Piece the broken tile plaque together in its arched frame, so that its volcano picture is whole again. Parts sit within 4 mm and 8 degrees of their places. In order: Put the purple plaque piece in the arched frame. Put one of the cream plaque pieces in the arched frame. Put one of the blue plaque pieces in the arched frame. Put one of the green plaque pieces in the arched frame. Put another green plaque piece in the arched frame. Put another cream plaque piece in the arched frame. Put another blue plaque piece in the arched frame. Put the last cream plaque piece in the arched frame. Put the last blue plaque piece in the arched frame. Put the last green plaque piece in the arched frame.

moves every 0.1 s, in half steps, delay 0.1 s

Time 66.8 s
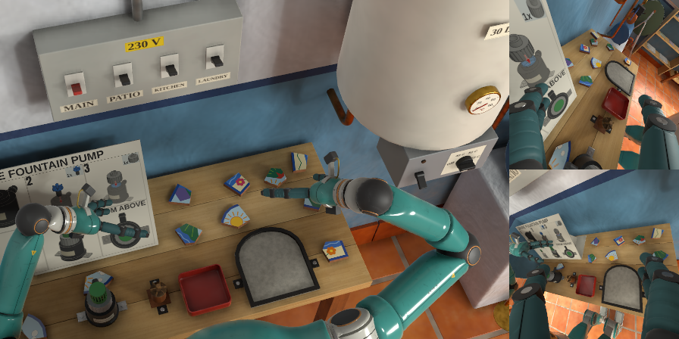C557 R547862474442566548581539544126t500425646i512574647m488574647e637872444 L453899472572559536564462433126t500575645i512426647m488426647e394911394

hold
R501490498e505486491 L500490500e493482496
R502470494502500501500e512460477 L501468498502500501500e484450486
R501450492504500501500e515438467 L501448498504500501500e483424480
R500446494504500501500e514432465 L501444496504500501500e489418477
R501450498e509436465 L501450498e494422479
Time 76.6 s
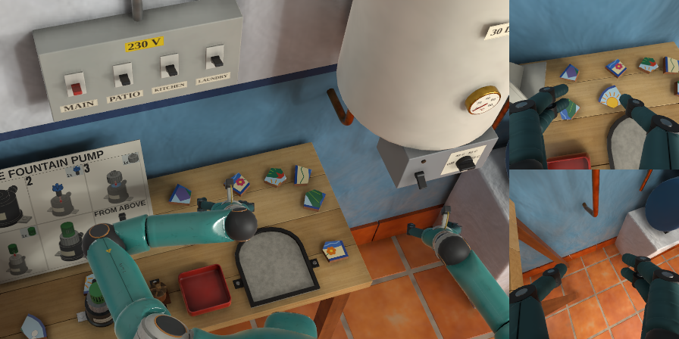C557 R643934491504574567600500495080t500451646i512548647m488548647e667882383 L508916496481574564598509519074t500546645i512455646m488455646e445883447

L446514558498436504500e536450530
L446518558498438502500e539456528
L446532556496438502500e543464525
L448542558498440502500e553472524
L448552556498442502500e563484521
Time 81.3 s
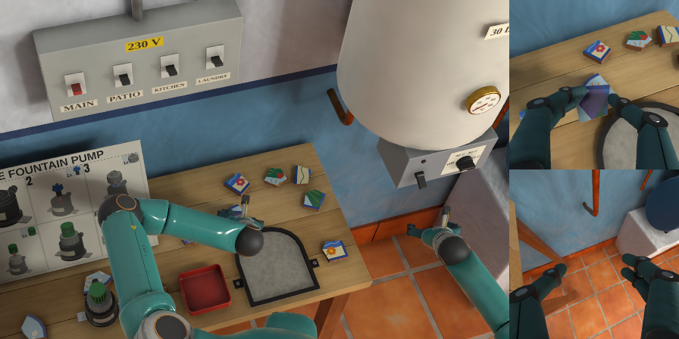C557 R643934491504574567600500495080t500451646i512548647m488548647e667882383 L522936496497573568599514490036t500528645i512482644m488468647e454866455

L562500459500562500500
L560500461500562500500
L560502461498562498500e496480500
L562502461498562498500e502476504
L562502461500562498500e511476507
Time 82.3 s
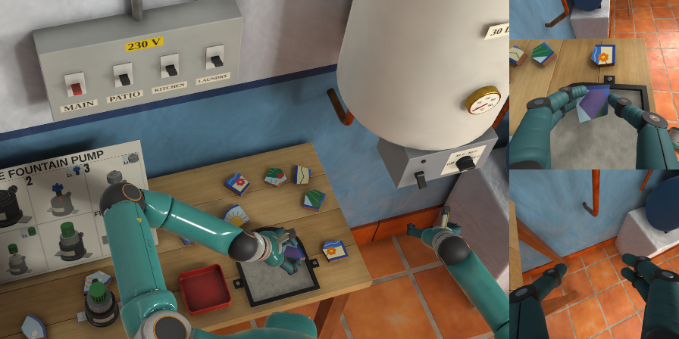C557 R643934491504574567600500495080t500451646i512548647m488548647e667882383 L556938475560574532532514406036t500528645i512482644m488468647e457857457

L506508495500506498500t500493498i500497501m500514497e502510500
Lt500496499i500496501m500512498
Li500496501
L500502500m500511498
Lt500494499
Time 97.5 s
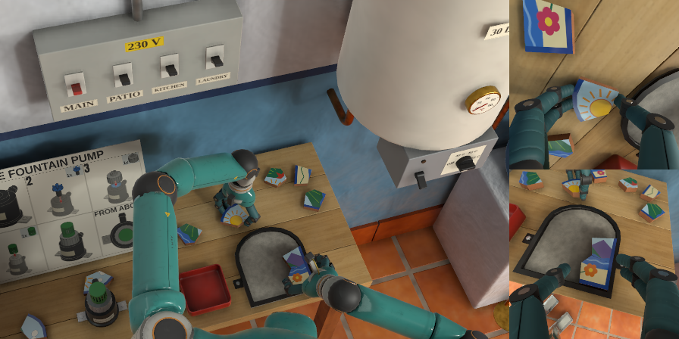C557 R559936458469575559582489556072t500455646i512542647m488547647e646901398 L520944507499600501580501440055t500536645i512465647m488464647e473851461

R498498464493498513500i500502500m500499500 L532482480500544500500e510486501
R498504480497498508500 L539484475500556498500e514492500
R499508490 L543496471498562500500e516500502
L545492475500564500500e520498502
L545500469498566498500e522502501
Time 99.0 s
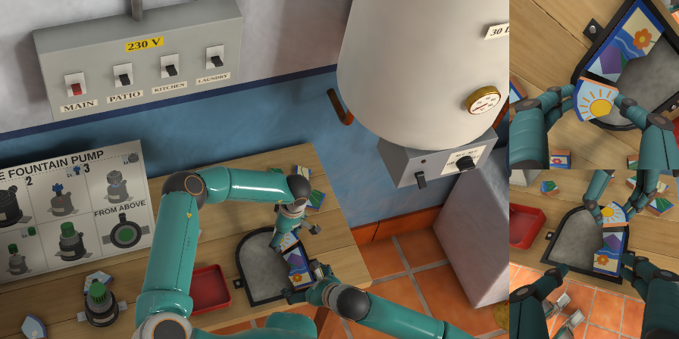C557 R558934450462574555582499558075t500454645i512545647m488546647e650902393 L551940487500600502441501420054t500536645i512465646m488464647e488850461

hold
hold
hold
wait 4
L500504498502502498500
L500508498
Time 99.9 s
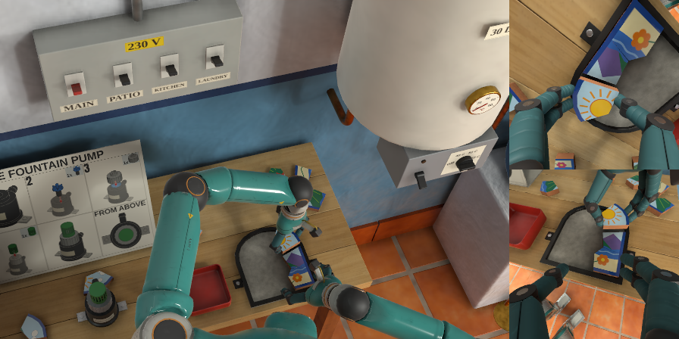C557 R558934450462574555582499558075t500454645i512545647m488546647e650902393 L552941487501600502438502422054t500536645i512465646m488464647e489851461

L500510498502502500500
L500508498
L500508498
L498506500
L498504498
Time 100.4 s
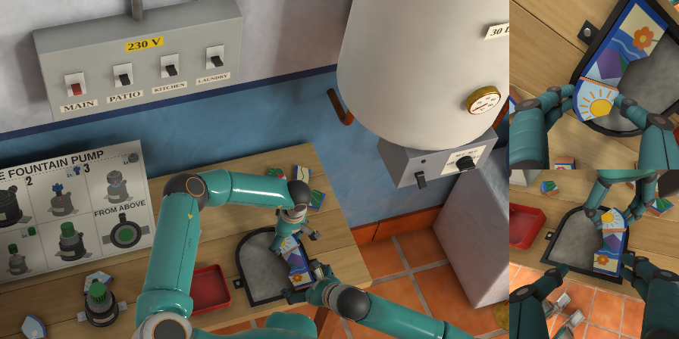C557 R558934450462574555582499558075t500454645i512545647m488546647e650902393 L552943486501600503437503423054t500536645i512465646m488464647e488852461

L498504498
hold
L502502500
L504502502
L504502502
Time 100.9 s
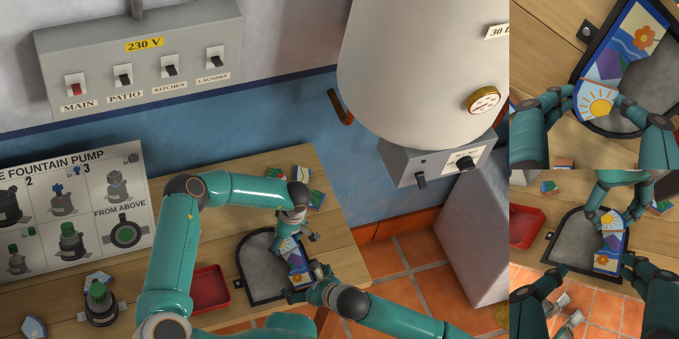C557 R558934450462574555582499558075t500454645i512545647m488546647e650902393 L552944486501600503437503423054t500536645i512465646m488464647e488852461

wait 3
Lt500493499i500505499m500506499
L500502500t500499500i500501500m500501500
Lt500502500i500499500m500498500
L500498500t500503500i500497500m500497500
L500492500t500503500i500496500m500496500
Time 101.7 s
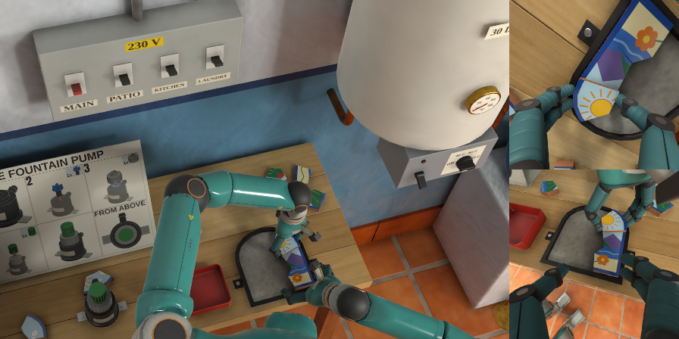C557 R558934450462574555582499558075t500454645i512545647m488546647e650902393 L552944486501600503437503423057t500538645i512464646m488463647e489853461

L500480500t500507500i500492500m500492500
L500466500t500510500i500489500m500490500
L500458500t500508500m500492500
L500470500
Li500498500
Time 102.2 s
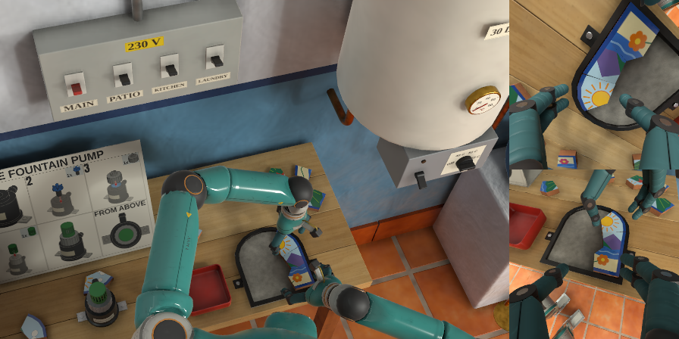C557 R558934450462574555582499558075t500454645i512545647m488546647e650902393 L552938486501600503437503423076t500547645i512454647m488453647e487849461

hold
hold
hold
B501498504
B505493515
B511486531
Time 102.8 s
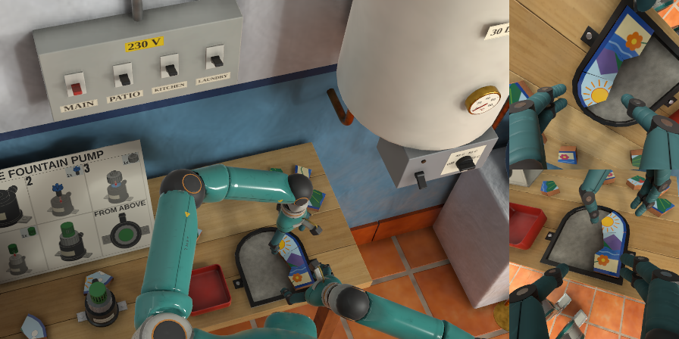C557 R558934451461574555581499558075t500454645i512545647m488546647e650902394 L551936486501600503437503422079t500549645i512452646m488452647e487848461

B516479546
B520473556
B522470562
B523470564
L500500500 B521472562
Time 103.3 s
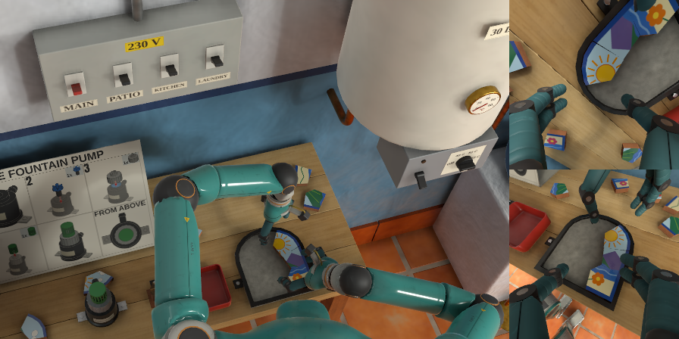C557 R555934461451574546568499573075t500454645i512545647m488546647e655902420 L541936494500600503454503411079t500549645i512452646m488452647e484848457

B518476554
B515481542
B510487528
B504494512
hold
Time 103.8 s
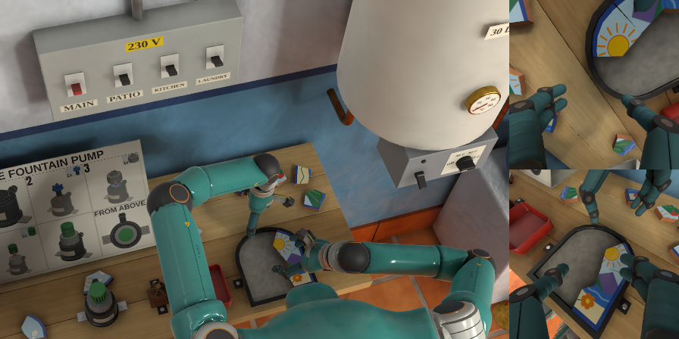C557 R551934469444574537555500583075t500454645i512545647m488546647e656902448 L532937500500600503469503405079t500549645i512452646m488452647e481848452

hold
hold
hold
hold
hold
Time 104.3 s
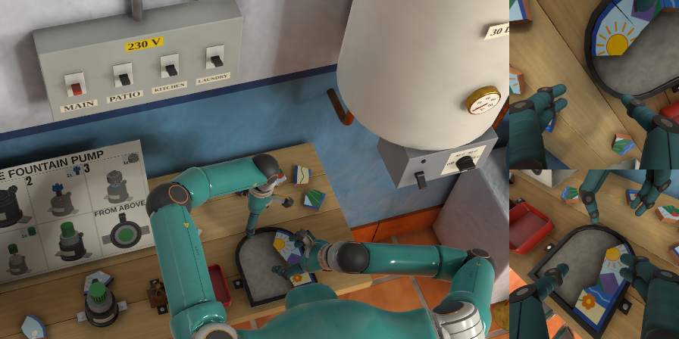C557 R551934468444574538555499583075t500454645i512545647m488546647e656902448 L532937499500600503469503405079t500549645i512452646m488452647e480848452

hold
E507499
E529497
E557495
E579493
E580493
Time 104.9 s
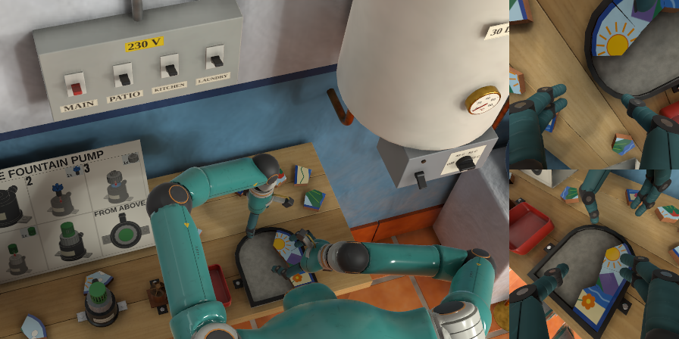C557 R551934468444574538555499583075t500454645i512545647m488546647e656902448 L532936499500600503469503405079t500549645i512452646m488452647e481848452

E559494
hold
hold
hold
hold
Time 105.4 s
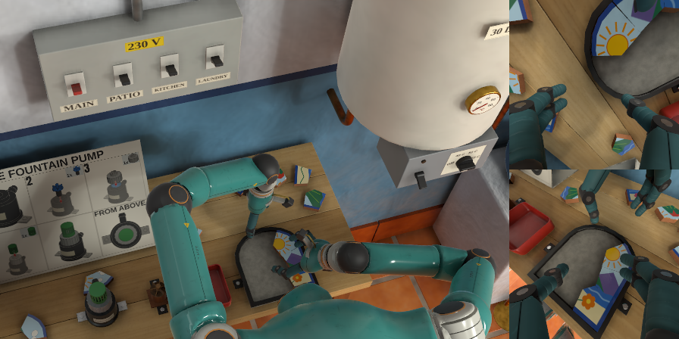C557 R551934468444574538555499583075t500454645i512545647m488546647e656902448 L532936499500600503469503405079t500549645i512452646m488452647e481848452

hold
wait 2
Re495520486
R498500499e489546466
Re482560451
R500500497500500500500e478562447
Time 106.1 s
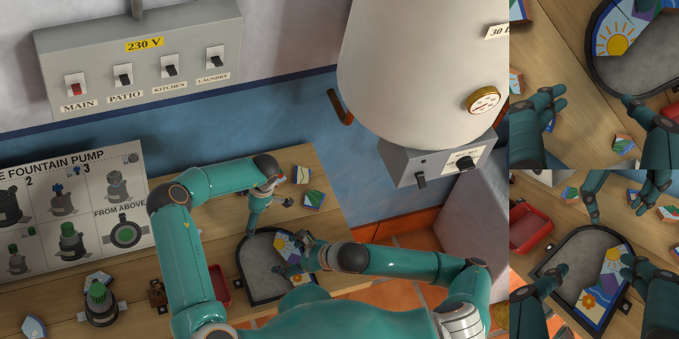C557 R550934468444574538555499583075t500454645i512545647m488546647e655907445 L532936499500600503469503405079t500549645i512452646m488452647e481848452

Re473560446
R498502499500500500500e467558444
Re473540456
R500500500500500500500
hold
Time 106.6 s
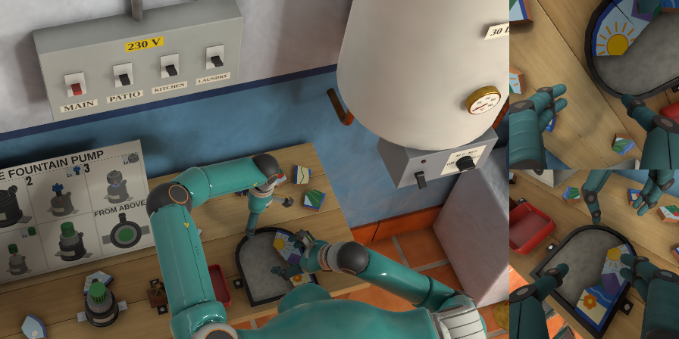C557 R550934468444574538555499583075t500454645i512545647m488546647e648922431 L532936499500600503469503405079t500549645i512452646m488452647e481848452

R500502500
hold
Rt500501500i500499500m500499500 Lt500498500i500502500m500502500
Rt500503500i500498500m500498500 L500490500t500497500
Rt500501500i500499500m500499500 L500478500t500499500i500501500m500501500
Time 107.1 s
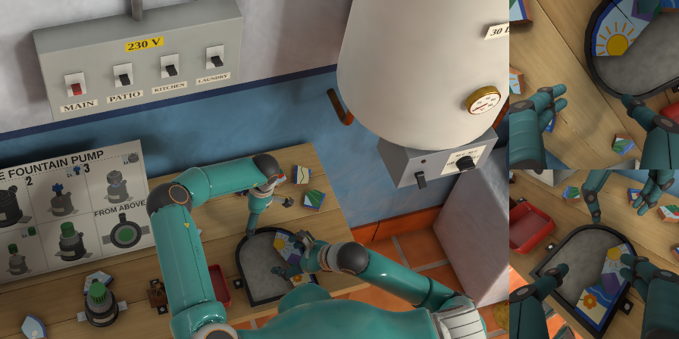C557 R551934468444574538555499583074t500454645i512545647m488546647e648922430 L532936499500600503469503405078t500548645i512453646m488453647e481848452

R500498500i500499500m500499500 L500452503498498499500t500498500i500502500m500502500
Rm500499500 L500426503498494496500t500493500i500506500m500506500
R496496502 L504408505497486490500t500501500i500501500m500501500
R489494504 L508402509495476481500t500499500i500501500m500501500
R467496510501500498500 L510416513494470475500t500502500
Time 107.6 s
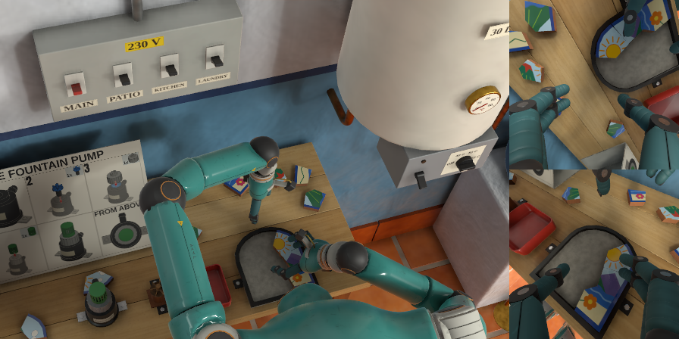C557 R550933469444574538555499583072t500455645i512544647m488544647e648922431 L533918500506600502477503403071t500544646i512456646m488456647e478840450

R444498517504500498500 L509444515494466472500
R421498527504498498500e421502530 L510468513495464471500
R405498535507498498500 L510482513498462470500e465502486
R396500536507500498500 L511492511502464471500
R393498536507500498500 L511494511505464471500
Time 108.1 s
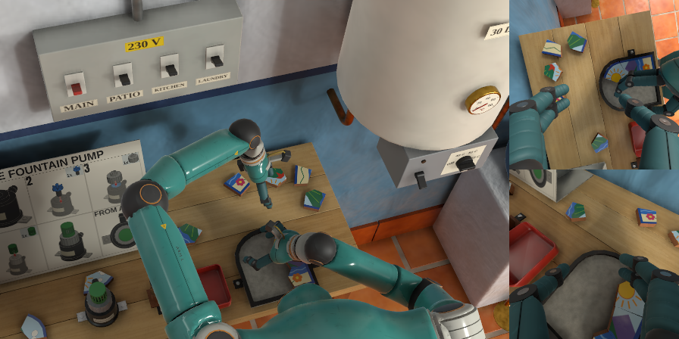C557 R530933476445573540555495584072t500455645i512544647m488544647e630922438 L536906504532595505511502401072t500545646i512456646m488456647e469838446

R392498535508500499500e411458543 L511498511505464471500
R393502536508500499500e420438554 L511502511508464471500
R394506539508500499500e422422558 L513504513509464472500
R398510540507500498500e419418549 L511506511511464473500
R412516535506500499500e423426534 L513502510511466476500
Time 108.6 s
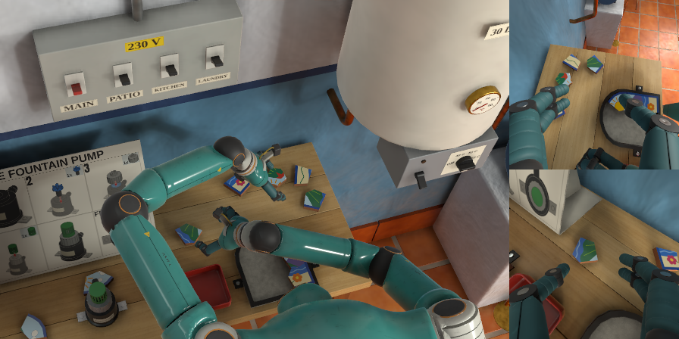C557 R500935486447572545554488583072t500455645i512544647m488544647e606908451 L540906508551582526544501410072t500545646i512456646m488456647e460840441

R431524527506500499500e436448514 L511502506512470479500
R458528518e457474500 L509504505509480485500
R483526509e481490498 L506504502505488491500
R498518503e498492503 L502506501
R500506500e502490507
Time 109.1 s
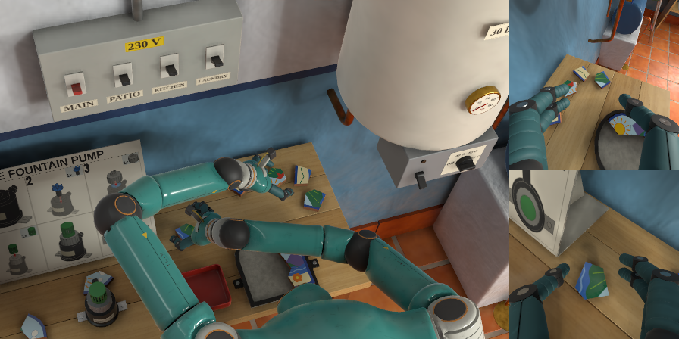C557 R487941491448571547554485583072t500455645i512544647m488544647e591896454 L542906509556571543562500421072t500545646i512456646m488456647e457838439

Re501492506
L500500500
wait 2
L499500502 B500500499
R496502499 L493500502500498500500 B499501496
R488502499500498500500 L488500503500496500500 B497502492
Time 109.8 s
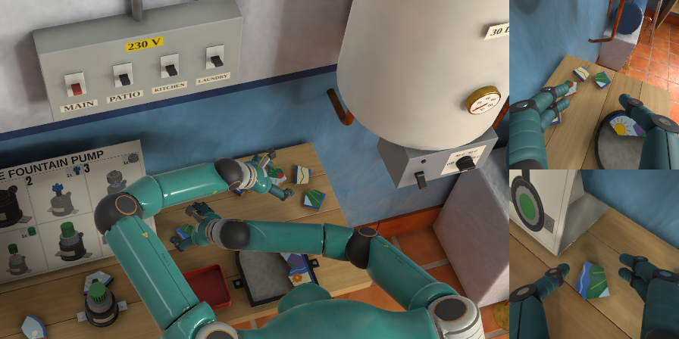C557 R487941491447571547554486583072t500455645i512544647m488544647e591894455 L542907510556571543561500421072t500545646i512456646m488456647e457838439

R482500497502494501500 L481500505500494500500 B495503488
R479498494500492500500 L475500506502494501500 B494504484
R478500493500492500500 L472500507502494501500 B493504482
R477500494500494500500 L471500509500492500500 B493504481
R479500495500494500500 L474502509500492500500 B494504482
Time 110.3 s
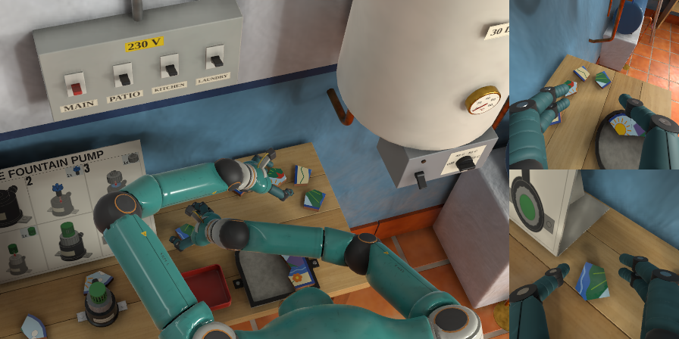C557 R486941491447571547554486583072t500455645i512544647m488544647e590893450 L542906509555571543561500421072t500545646i512456646m488456647e456838440

R481498497500494500500 L477500509500494500500 B494504484
R485500497500494500500 L481500507500494500500 B495503487
R489500498 L488500504 B497502492
B499501497
hold
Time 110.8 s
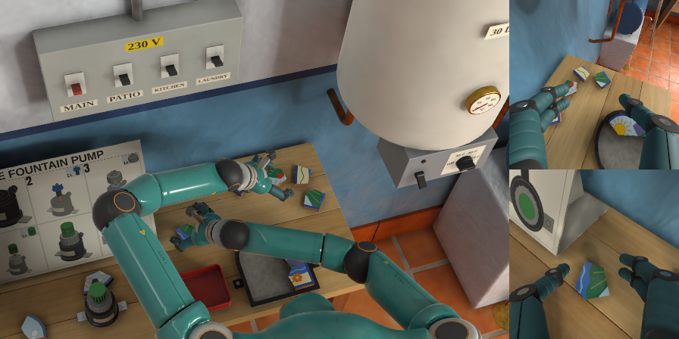C557 R487941490447571547554486583072t500455645i512544647m488544647e589891445 L542907509555571544562500421072t500545646i512456646m488456647e456837440

hold
hold
hold
R505514496500498500500t500508500i500493500m500493500
R511528493500496500500t500512500i500488500m500488500
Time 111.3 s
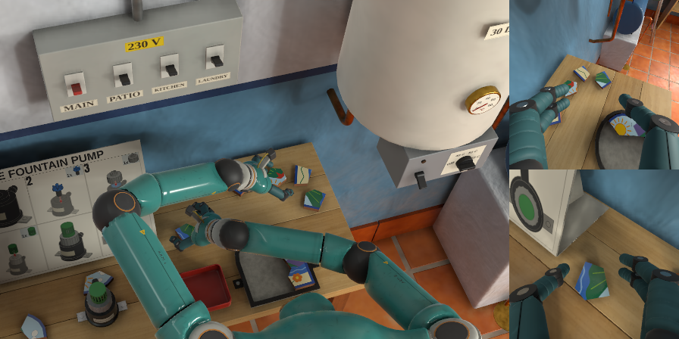C557 R487942491447571547554486583072t500455645i512544647m488544647e588891445 L542907509555571544562500421072t500545646i512456646m488456647e456837441

R510530495t500512500i500488500m500488500
R504524498t500512500i500488500m500488500
Rt500512500i500488500m500488500
Rt500512500i500488500m500487500
R502502501t500502499i500499499m500497499
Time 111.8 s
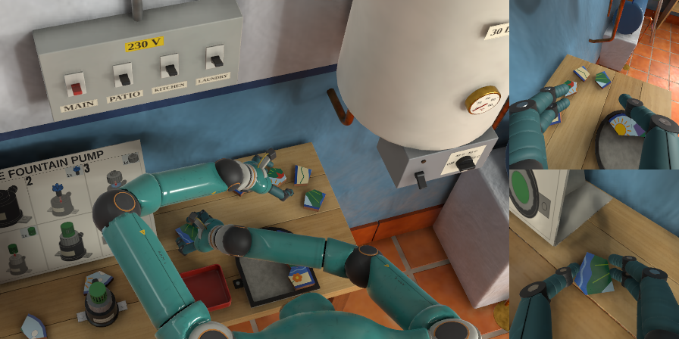C557 R488947489446571546553486584040t500471646i512527647m488530647e590894444 L542907509555571544562500421072t500545646i512456646m488456647e456837441

Rt500506497i500499498m500493497
Rt500511496i500497498m500489496
R500498500
R500486500t500513497i500494499m500487497
R504472498502496501500i500495499m500486497
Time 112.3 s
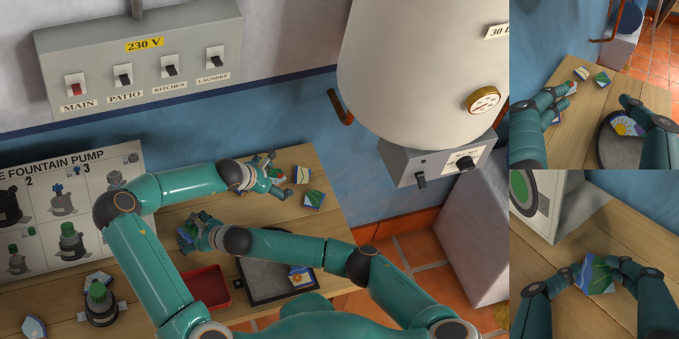C557 R488947490447571546553486584035t500473645i512521645m488530647e590894444 L542907509555571543562500421072t500545646i512456646m488456647e456838441

R526458488500484500500m500485497
R553452479498472499500m500484497
R584460467500456500500
R609476457498442499500
R619488451498434499500
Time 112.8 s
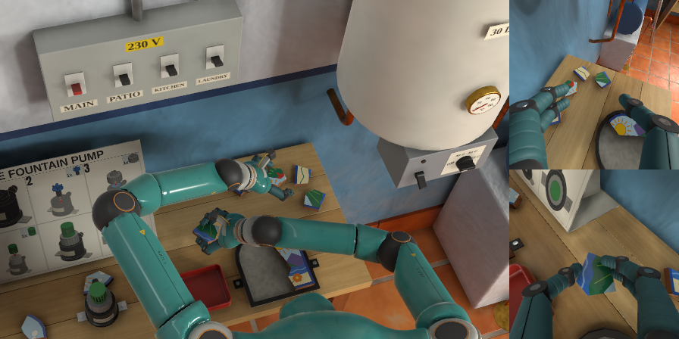C557 R502937483436570532530485594032t500475645i512517644m488531647e608890451 L542907509555571544562500421072t500545646i512456646m488456647e456837440

R619494451498432499500
R612502452496436500500
R606504455496440500500
R595508457497444501500
R587514462499450502500
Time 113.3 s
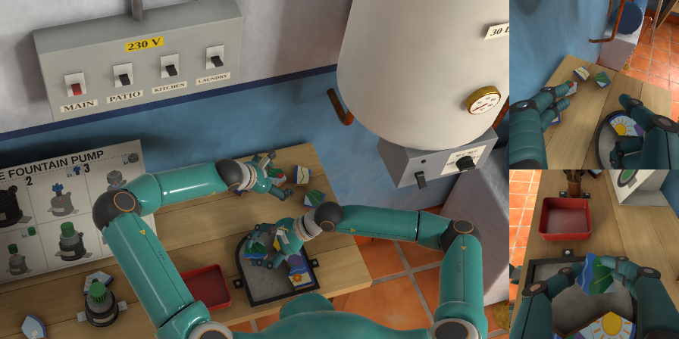C557 R533936470430571492474485595032t500475645i512517644m488531647e641879454 L542907509555571544562500421072t500545646i512456646m488456647e456837440

R562522472497462501500
R532524487497480501500
R512518496
R504508498500498500500
hold
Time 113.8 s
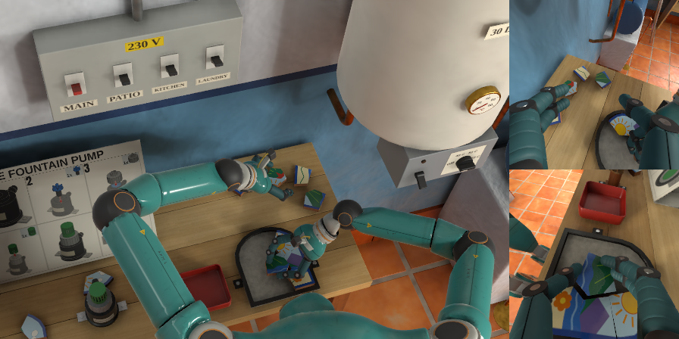C557 R545941465433570476453485587032t500475645i512517644m488531647e650883449 L542907510555571544562500421072t500545646i512456646m488456647e456838441

R500500500
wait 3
Rt500510497m500482496
R506500499500502500500
R508500498
R506502499500502500500
R500504500
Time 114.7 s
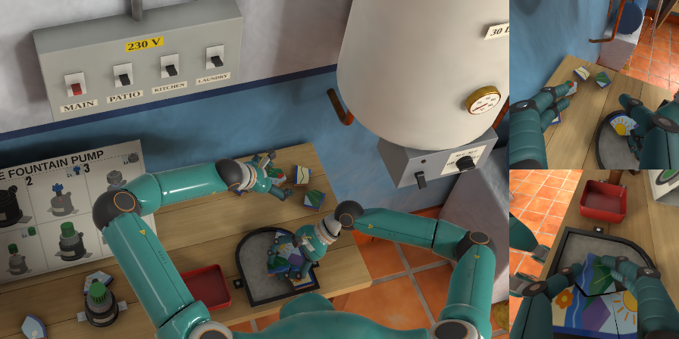C557 R546942465433571477454485587032t500475645i512517644m488531647e651883449 L542907509555571544562500421072t500545646i512456646m488456647e456837441

R500508500
R500510500
R500508500
R501506498
R501506498
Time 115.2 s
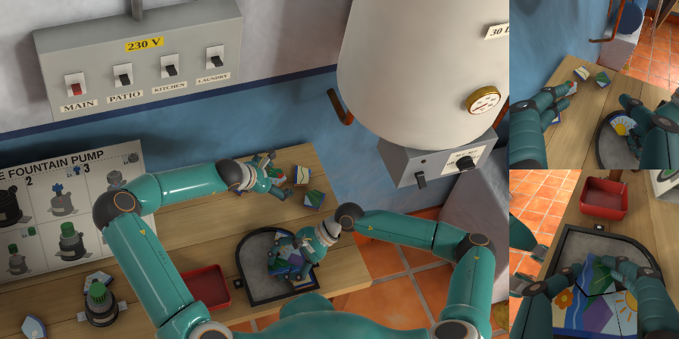C557 R546943465433571477454485588032t500475645i512517644m488531647e651884448 L542907509555571543562500421072t500545646i512456646m488456647e456837441

R503506499
R502506501
R500510500
R498510499
hold
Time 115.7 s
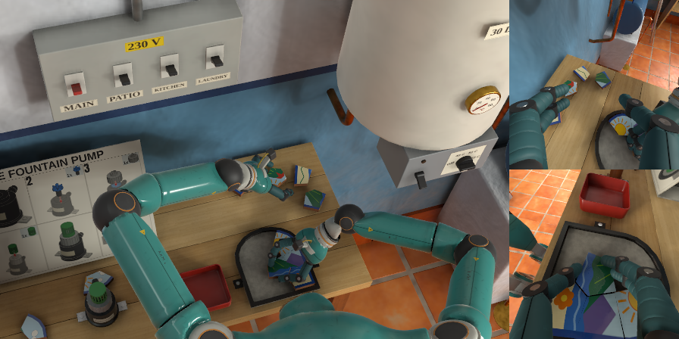C557 R546945464433571477454485588032t500475645i512517644m488531647e651885448 L542907509555571544562500421072t500545646i512456646m488456647e456837440

hold
hold
hold
hold
hold
R502500501
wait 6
R500502500t500505499m500490498 L505496503500496500500
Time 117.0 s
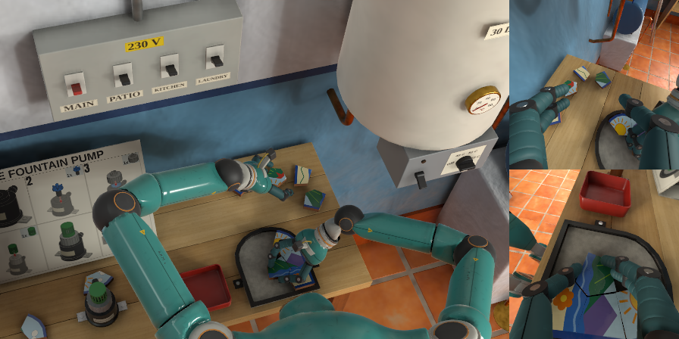C557 R546946464433571477454485588032t500475645i512517644m488531647e651886448 L542907509555571544562500421072t500545646i512456646m488456647e456837441

Rt500501500m500499500 L516494505502492501500
Rt500499500i500501500m500501500 L536496510504484505500e531500519
Rt500498500i500503500m500503500 L554500519505474508500
R500490500t500497500i500505500m500504500 L573504526506464509500
R502474501t500493500i500512501m500507500 L586508532508458510500
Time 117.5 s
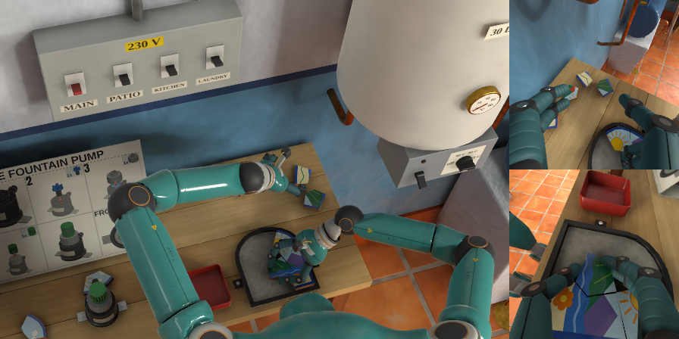C557 R546946464433571477454485588037t500472645i512519644m488533647e650886448 L551906513545572553573505432072t500545646i512456646m488456647e463838445

R515454495498504499500t500485500i500521502m500513499 L584534528508460510500
R530442486495512497500t500486500i500520502m500510499 L571568523506466509500
R560452471493526493500m500504499 L549596516504474505500
R589470459489538491500t500495500i500507500 L530608509502484504500
R595488453486538492500m500499500 L515602502501492503500e544566501
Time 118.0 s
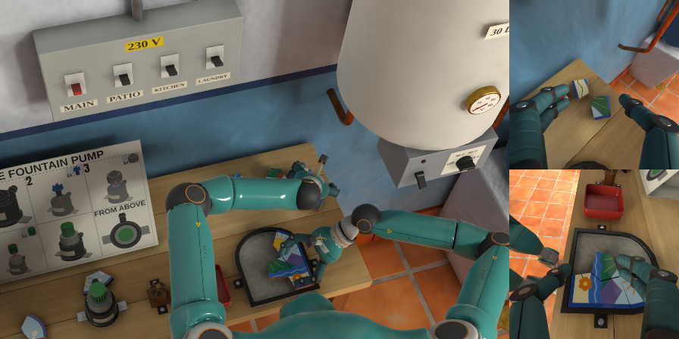C557 R556934460433572484467490594068t500457645i512541646m488544646e660877446 L569923520522571567589513457072t500545646i512456646m488456647e490852455

R582498459487534494500i500502500 L506584499502496501500
R556504474490524496500 L500562500
R530508486494512499500 L500540500
R511506493 L499518502
hold
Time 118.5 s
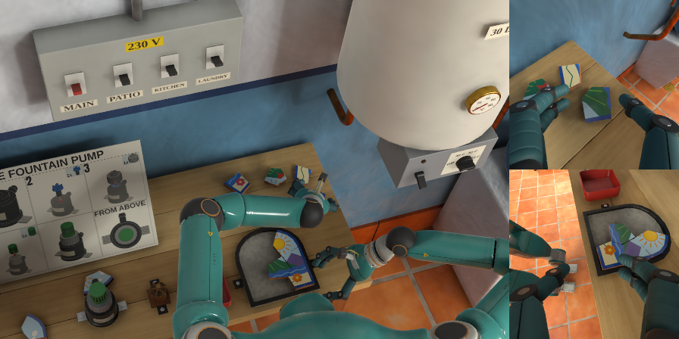C557 R573934452433574493489500599070t500456645i512543646m488544646e679870433 L571940520519571568590515459072t500545646i512456646m488456647e497866455

hold
hold
hold
L502512501t500493500i500508500m500508500
L504524500499498502500t500488500i500512500m500512500
L504526500t500488500i500512500m500512500
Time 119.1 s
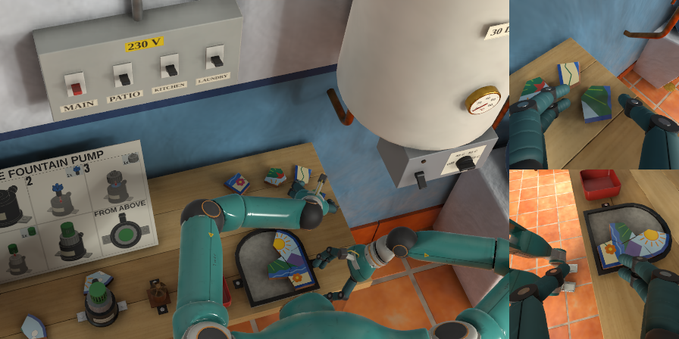C557 R573934452433574492489500599070t500456645i512543646m488544646e679870433 L571942520519571568590515460066t500542646i512459647m488459647e498867455

L502518501t500488500i500512500m500512500
L500510500t500488500i500512500m500512500
Lt500488500i500512500m500512500
Lt500497499i500501500m500503499
Lt500493497i500501499m500507498
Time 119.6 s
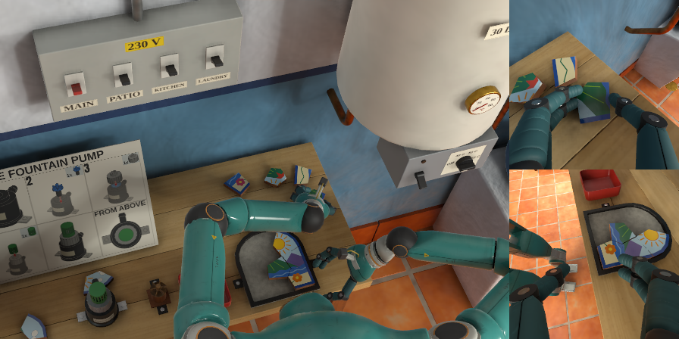C557 R573934452433574492488500599070t500456645i512543646m488544646e679870433 L572945520518571568590515460039t500529647i512477647m488470648e500870454

Lt500489495i500502498m500511496
hold
Lt500486497i500506499m500515497
Lt500488497i500505499
Lm500517496
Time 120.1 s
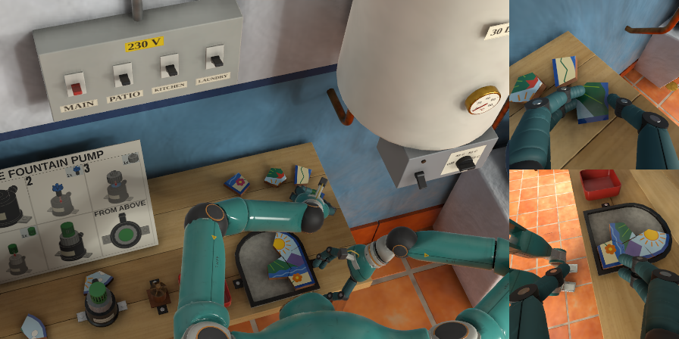C557 R573934452433574492488500599070t500456645i512543646m488544646e679870433 L571945520518571568590515460036t500527645i512480645m488468647e500870454

Lt500490497
L500496500
L500488500
L498478496500502500500
L485472482500510500500
L472468466500520500500
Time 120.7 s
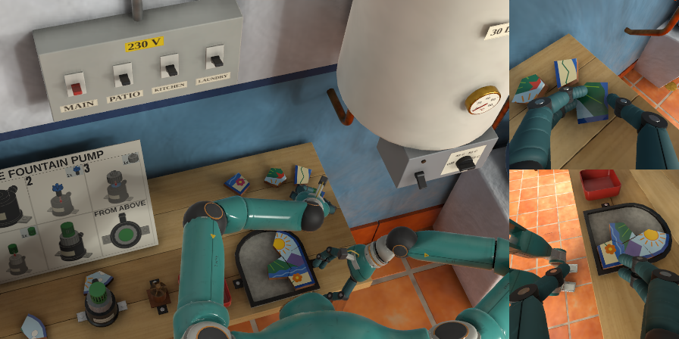C557 R573934452433574492488500599070t500456645i512543646m488544646e679870433 L571943520518571568590515460034t500527645i512483644m488468647e499868454

L452472445500534500500
L437480423500544500500e386458483
L431488410499550497500e381460471
L430494408498552499500e381472457
L427496405498554499500e380488443
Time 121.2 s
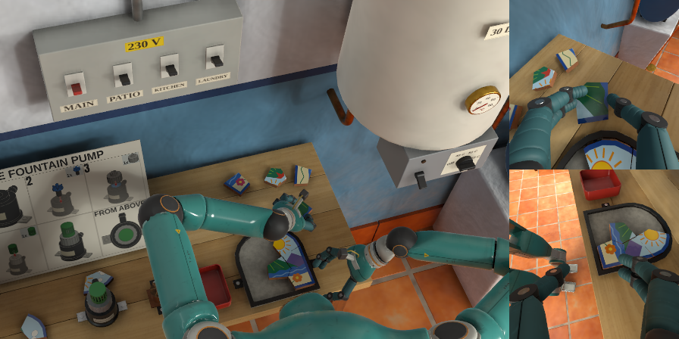C557 R573934452433574492489500599070t500456645i512543646m488544646e679870433 L558937503540571558572515432034t500527645i512483644m488468647e473858451

L427500408498552499500e392492435
L429502409500552500500e411478438
L433502411500552500500e441450452
L442506422498546499500
L452508437498538499500
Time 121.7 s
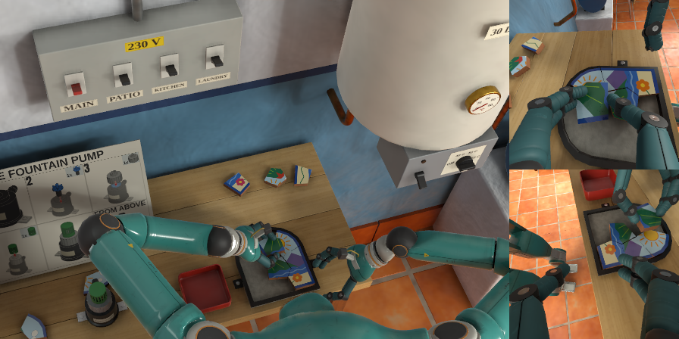C557 R573934452433574492489500599070t500456645i512543646m488544646e679870433 L539937476562572532531515406034t500527645i512483644m488468647e446852435

L467512458498524499500
L484514481500512500500
L493510493500506500500
hold
hold
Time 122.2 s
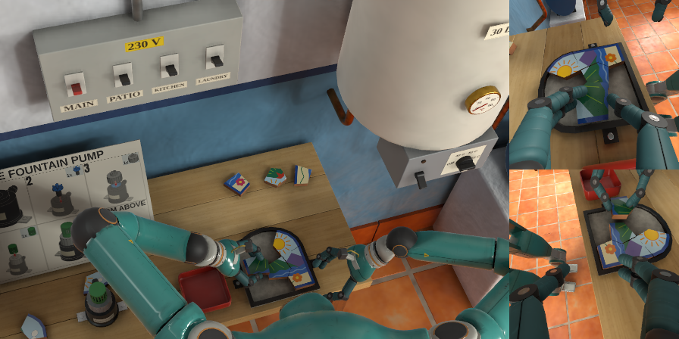C557 R573934452433574492489500599070t500456645i512543646m488544646e679870433 L532939466568571519512515402034t500527645i512483644m488468647e446843433

L502500501499500502500
hold
hold
hold
L499502497503500499500
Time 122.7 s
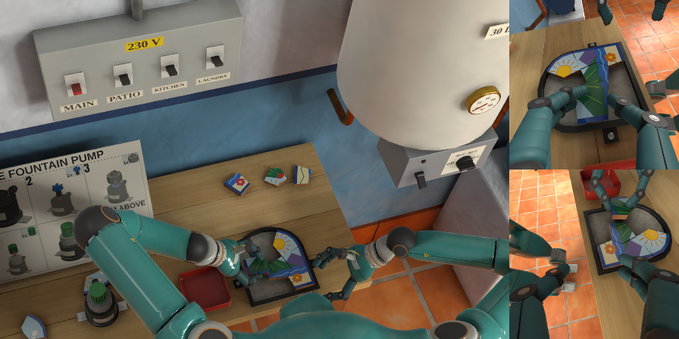C557 R573934452433574492488500599070t500456645i512543646m488544646e679870433 L532939466567572519512514402034t500527645i512483644m488468647e447843434

L499500494504498500500
L499502494504496500500
L499506497
L498510499
L499510502
